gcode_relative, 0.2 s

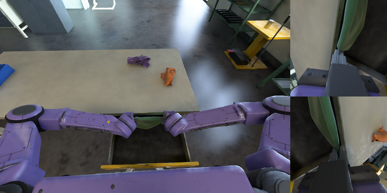R 396 -143 866, 53 -1 -85, 85 -3 53, 11. L 401 67 866, 54 -1 -84, -84 2 -54, 4. Base. Head -3 54. Camera 123 -4 1475, 58 -3 -81, -5 -100 0

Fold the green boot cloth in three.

T1 G91 G1 X-0.1 Y-0.1 Z-0.4 A0.0 B0.0 C0.0 S6.6
T2 G91 G1 X0.2 Y-0.2 Z-0.3 A0.0 B0.0 C0.0 S0.0
